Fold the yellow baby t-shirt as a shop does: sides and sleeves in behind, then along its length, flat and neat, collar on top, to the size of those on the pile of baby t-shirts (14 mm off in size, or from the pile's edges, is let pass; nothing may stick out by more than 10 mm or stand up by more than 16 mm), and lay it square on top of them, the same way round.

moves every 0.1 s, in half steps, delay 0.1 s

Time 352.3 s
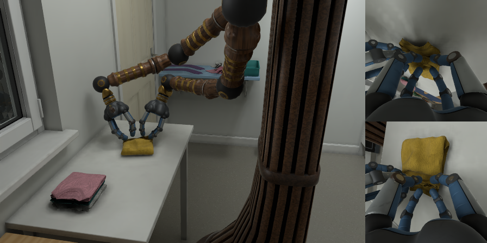C523 R434668611545586477431550552035t500473679i527500679m500527679r473500679e498577656 L457669613460586468558550564035t500527679i527500679m500473679r473500679e550591557

R506494485531498501500 L503494477531500505500
R506498485531500503500e476486486 L501500480533500503500
R504500487533500503500e473484484 L500504484531500503500e517540441
R503502491531500503500 L500504490529500504500
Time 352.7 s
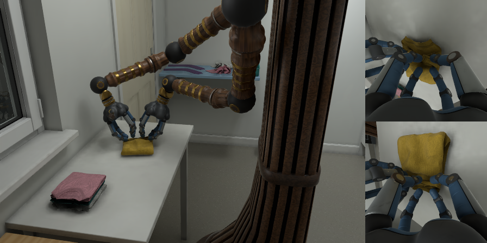C523 R435668609544590498430535562035t500473679i527500679m500527679r473500679e494574654 L457668610457590490557535575035t500527679i527500679m500473679r473500679e560600544

R503502495527500502500 L501504494527500504500
R502498502523500503500 L500500502525500502500
R501498508519500503500 L499498508518500501500
R500500514512500502500 L500500516512500500500
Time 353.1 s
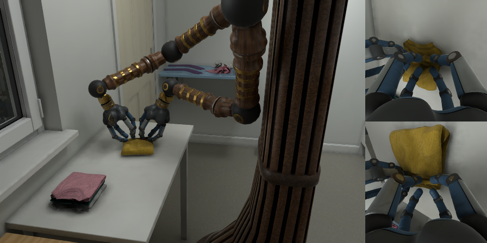C523 R435668609542589516429521567035t500473679i527500679m500527679r473500679e490572650 L457669611455589507556521580035t500527679i527500679m500473679r473500679e563607533

R500500516508500499500 L499502518506500501500
R499500518504500499500 L499500520
R499500520 L499498520
R501500520 L501500520
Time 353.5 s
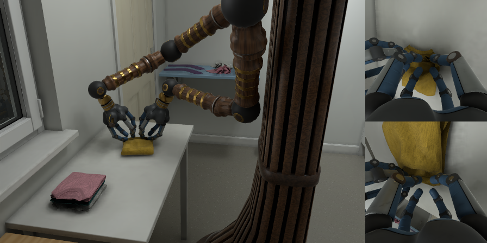C523 R434669614542589520429518568035t500473679i527500679m500527679r473500679e489572650 L456669615455589511556518581035t500527679i527500679m500473679r473500679e563607534

R501500518 L499500518e488492516
R500500516 L499500520
R500500516 L499500518502500500500
R500500516 L500500516
